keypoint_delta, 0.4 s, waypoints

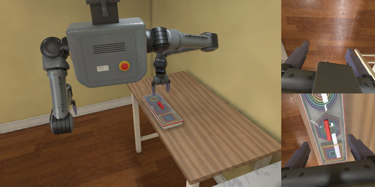R 104 729 1252, 0 100 0, 94 0 33, 94. L -514 781 1113, 0 100 0, 98 0 18, 94. Base. Camera 1753, -2 51 86, 100 5 0

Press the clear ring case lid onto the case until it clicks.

done
